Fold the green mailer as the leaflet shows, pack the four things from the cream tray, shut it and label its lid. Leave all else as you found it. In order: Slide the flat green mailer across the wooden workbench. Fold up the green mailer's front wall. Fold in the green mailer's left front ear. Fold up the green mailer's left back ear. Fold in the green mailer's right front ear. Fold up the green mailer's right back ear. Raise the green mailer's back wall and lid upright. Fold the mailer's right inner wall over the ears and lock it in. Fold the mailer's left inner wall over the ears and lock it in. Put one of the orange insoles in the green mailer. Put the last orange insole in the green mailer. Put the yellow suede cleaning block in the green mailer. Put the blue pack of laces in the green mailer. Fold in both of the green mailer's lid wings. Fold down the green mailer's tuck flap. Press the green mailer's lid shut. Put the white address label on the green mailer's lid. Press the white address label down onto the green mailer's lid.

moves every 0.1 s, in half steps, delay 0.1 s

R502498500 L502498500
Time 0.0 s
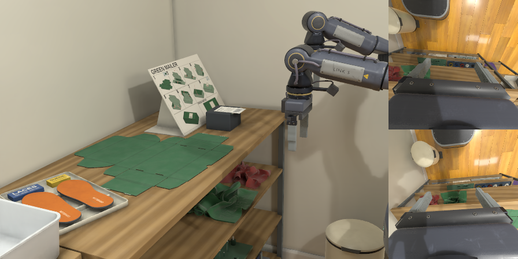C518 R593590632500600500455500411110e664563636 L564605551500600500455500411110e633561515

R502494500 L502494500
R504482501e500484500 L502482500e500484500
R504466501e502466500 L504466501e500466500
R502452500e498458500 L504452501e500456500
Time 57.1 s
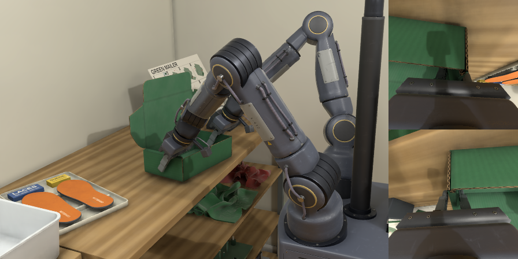C518 R507633638454582534441500419025e594534625 L467633585454582534441501419026e519539505

R502458500e500460500 L500458498500500500500e498462502
R500458500e498460500 L500458500e498460500
R500458498e498460502 L502458500e498460502
R502462498e496462501 L502462498e498462502
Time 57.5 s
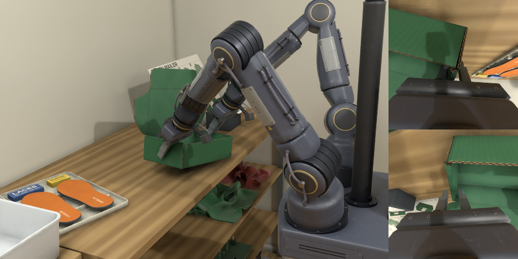C518 R507623638454582534441500419025e595525625 L467623585454582534441500419024e519530504

R502462500e496460499 L502460498e498460502
R500458500e498460500 L502458498e500460502
R502460498e498460500 L502460500e500460502
R502464498e496462501 L500464500e497462504
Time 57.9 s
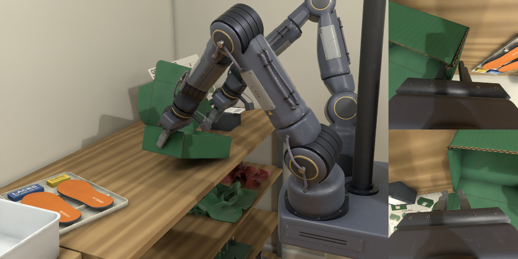C518 R507613638453582534441500419025e595516625 L468613584454582533441500419026e519521504

R502472498e490464503 L500472500e495464505
R500484500e490476501 L502482498e495476505
hold
R502500498 L502500498
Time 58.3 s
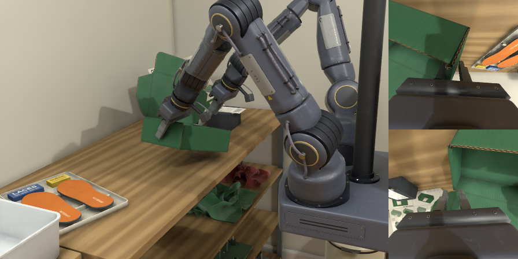C518 R507607638453582534441500419025e594508625 L467607585454582533441500419026e519514505

hold
hold
L502514500
L502532500
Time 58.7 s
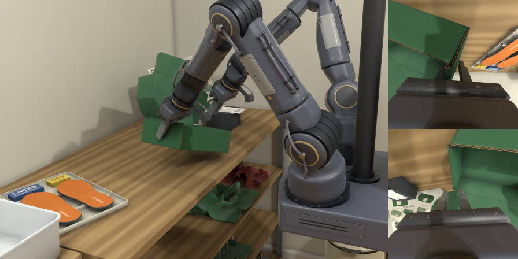C518 R507607638453582534441500419025e594509625 L468607585454582533441500419026e519514505

L502540500
L502540498
L502542498
L503550496
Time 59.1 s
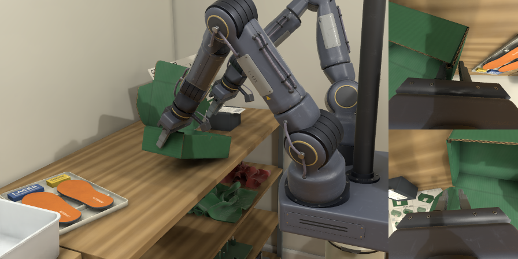C518 R507607638453582534441500419025e594509625 L467615585454582533442500419026e516516510

L503552496
L502550498
L502546498
L502540498
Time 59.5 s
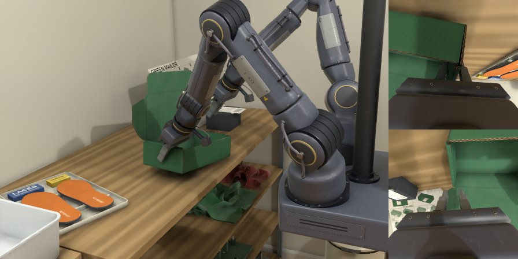C518 R507607638453582534441500419025e594509625 L467626584454582534442500419026e513519517

L501534496
L500526498
L502514498
hold
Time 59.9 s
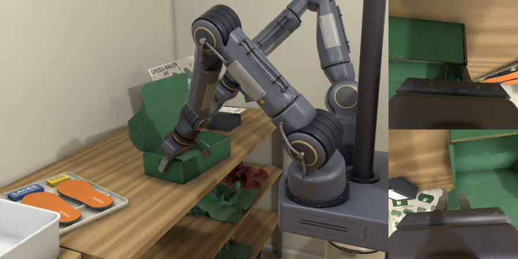C518 R507607638453582534441500419025e594509625 L467634584454582534441500419026e509523520

hold
hold
L497500495500500500490
L493500493500500500490
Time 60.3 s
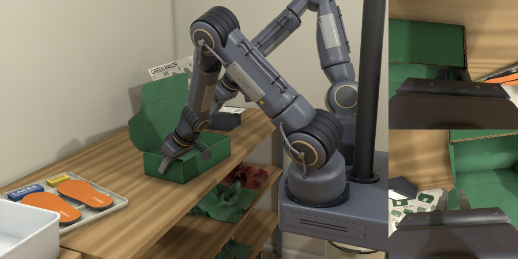C518 R507607638453582534441500419025e594509625 L467635584454582534441501419026e508524520

L495498493500500500483
hold
hold
hold
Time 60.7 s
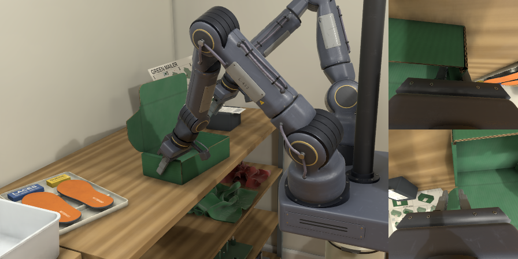C518 R507607638453582534441500419025e594509625 L466635583454582534441501419024e508524519

hold
L502500500
L500506500
L500512500
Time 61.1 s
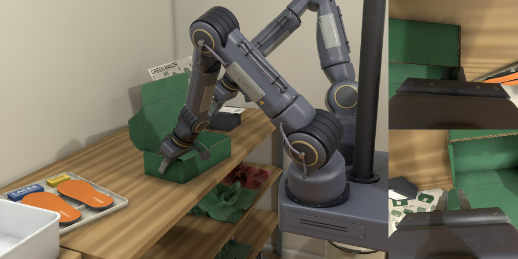C518 R507607638453582534441500419025e594509625 L466635583454582534441500419009e508524519

L500520500
L500524502
L500522500
L500522500
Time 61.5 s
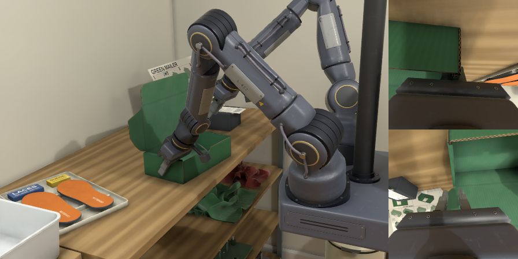C518 R507607638453582534441500419025e594509625 L466637583453582534441500419009e506525520

L500524500
L498524500
L498526500
L498528500
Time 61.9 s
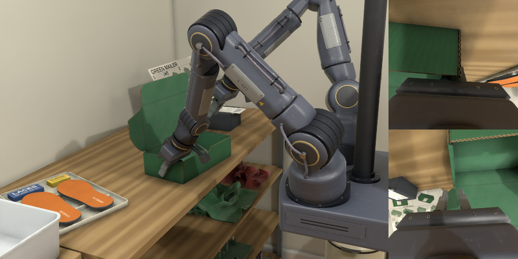C518 R507607638453582534441500419025e594509625 L466638583455583533441500419010e506526520

L498528500
hold
hold
hold
